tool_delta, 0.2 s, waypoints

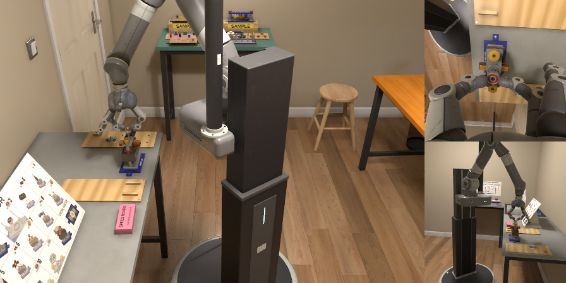R -353 870 1462, 2 100 -3, -100 2 2, 19, tips 0 -26 159, 30 106 171, 0 16 161, -30 105 172. Base. Camera 1863, 0 54 84, 100 1 0

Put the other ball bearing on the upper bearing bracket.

R500500503500500500485t500519489i500495502m500473483r500498501 B500500500
